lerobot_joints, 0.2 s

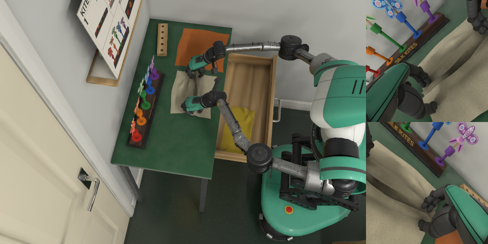R joints 68 50 -48 79 57 -61 15, 678 -324 777, -1 0 -100, 99 10 -1, 23, tips 15 28 124, 24 66 125, 6 65 125, -10 40 66, -22 39 60. L joints 96 -6 -92 53 50 -64 62, 661 -130 777, 1 1 -100, -99 11 -1, 39, tips 15 -20 124, 23 -74 125, 6 -74 125, -10 -40 67, -21 -39 60. Torso joints 148. Base. Camera 542 682 2293, 9 -44 -89, -99 -17 -2
{"right_j1.pos": 67.9, "right_j2.pos": 49.8, "right_j3.pos": -47.9, "right_j4.pos": 78.6, "right_j5.pos": 56.6, "right_j6.pos": -60.9, "right_j7.pos": 14.8, "right_grip.pos": 24, "right_thumb_x.pos": 15.0, "right_thumb_y.pos": 27.7, "right_thumb_z.pos": 124.2, "right_index_x.pos": 23.5, "right_index_y.pos": 65.7, "right_index_z.pos": 125.2, "right_middle_x.pos": 6.3, "right_middle_y.pos": 65.4, "right_middle_z.pos": 125.2, "right_ring_x.pos": -9.6, "right_ring_y.pos": 40.2, "right_ring_z.pos": 66.3, "right_little_x.pos": -21.7, "right_little_y.pos": 38.7, "right_little_z.pos": 60.0, "left_j1.pos": 95.9, "left_j2.pos": -5.9, "left_j3.pos": -91.7, "left_j4.pos": 53.2, "left_j5.pos": 50.1, "left_j6.pos": -63.9, "left_j7.pos": 62.4, "left_grip.pos": 41, "left_thumb_x.pos": 14.9, "left_thumb_y.pos": -19.9, "left_thumb_z.pos": 124.1, "left_index_x.pos": 23.5, "left_index_y.pos": -74.2, "left_index_z.pos": 124.9, "left_middle_x.pos": 5.8, "left_middle_y.pos": -73.7, "left_middle_z.pos": 124.9, "left_ring_x.pos": -9.8, "left_ring_y.pos": -40.2, "left_ring_z.pos": 66.6, "left_little_x.pos": -21.5, "left_little_y.pos": -39.1, "left_little_z.pos": 60.1, "t1.pos": 147.7, "forward.pos": 0.0, "left.pos": 0.0, "turn_left.pos": 0.0}

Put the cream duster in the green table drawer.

{"right_j1.pos": 67.9, "right_j2.pos": 49.8, "right_j3.pos": -47.9, "right_j4.pos": 78.5, "right_j5.pos": 56.6, "right_j6.pos": -60.9, "right_j7.pos": 14.7, "right_grip.pos": 24, "right_thumb_x.pos": 14.9, "right_thumb_y.pos": 28.3, "right_thumb_z.pos": 124.6, "right_index_x.pos": 23.7, "right_index_y.pos": 65.5, "right_index_z.pos": 125.2, "right_middle_x.pos": 6.3, "right_middle_y.pos": 65.7, "right_middle_z.pos": 124.6, "right_ring_x.pos": -10.1, "right_ring_y.pos": 40.2, "right_ring_z.pos": 66.1, "right_little_x.pos": -21.6, "right_little_y.pos": 38.6, "right_little_z.pos": 60.1, "left_j1.pos": 95.8, "left_j2.pos": -5.9, "left_j3.pos": -91.7, "left_j4.pos": 53.4, "left_j5.pos": 50.0, "left_j6.pos": -64.0, "left_j7.pos": 62.6, "left_grip.pos": 40, "left_thumb_x.pos": 15.0, "left_thumb_y.pos": -19.8, "left_thumb_z.pos": 124.1, "left_index_x.pos": 23.4, "left_index_y.pos": -74.3, "left_index_z.pos": 124.9, "left_middle_x.pos": 5.8, "left_middle_y.pos": -73.7, "left_middle_z.pos": 124.8, "left_ring_x.pos": -9.8, "left_ring_y.pos": -40.2, "left_ring_z.pos": 66.7, "left_little_x.pos": -21.3, "left_little_y.pos": -39.1, "left_little_z.pos": 60.1, "t1.pos": 147.6, "forward.pos": 0.0, "left.pos": 0.0, "turn_left.pos": 0.0}
